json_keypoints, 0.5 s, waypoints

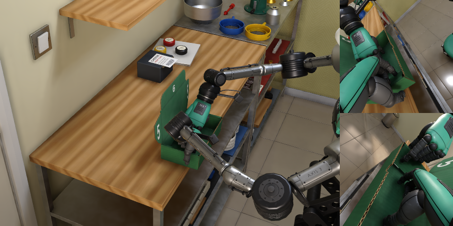R 549 6 856, 19 -2 -98, 9 100 0, 58, tips 13 -3 124, 14 96 125, 6 44 68, -10 41 60, -21 40 55. L 526 135 885, 5 1 -100, 9 100 2, 23, tips 15 -24 124, 15 -79 126, 6 -44 74, -10 -40 66, -21 -39 60. Base. Camera 253 1206 1863, 25 -77 -59, -95 -32 2
{"right": {"points": [526.2, 8.2, 973.5, 545.4, -32.7, 855.6, 552.6, 45.3, 855.8], "thumb": [13.3, -3.4, 124.3], "index": [13.5, 96.2, 125.3], "middle": [6.2, 43.8, 67.6], "ring": [-10.2, 41.0, 60.2], "little": [-21.2, 40.4, 54.7]}, "left": {"points": [519.9, 133.4, 1004.6, 527.8, 155.9, 885.0, 524.1, 113.6, 884.4], "thumb": [14.6, -23.7, 124.2], "index": [14.7, -78.9, 125.7], "middle": [6.3, -43.5, 74.1], "ring": [-10.0, -40.2, 66.2], "little": [-21.2, -38.9, 59.5]}, "base": [0.0, 0.0, 0.000]}

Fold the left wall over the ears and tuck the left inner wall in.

{"right": {"points": [529.2, 5.4, 957.6, 547.6, -28.8, 839.7, 553.4, 34.2, 839.3], "thumb": [15.4, -0.4, 125.2], "index": [15.6, 94.3, 126.2], "middle": [6.3, 44.0, 68.6], "ring": [-10.0, 40.8, 61.3], "little": [-20.6, 40.2, 54.9]}, "left": {"points": [524.1, 126.9, 998.0, 531.7, 157.4, 880.7, 527.8, 120.8, 876.8], "thumb": [14.8, -29.4, 124.2], "index": [14.7, -78.1, 125.7], "middle": [6.2, -43.8, 74.7], "ring": [-10.0, -40.3, 66.8], "little": [-20.5, -39.0, 59.6]}, "base": [0.0, 0.1, 0.000]}
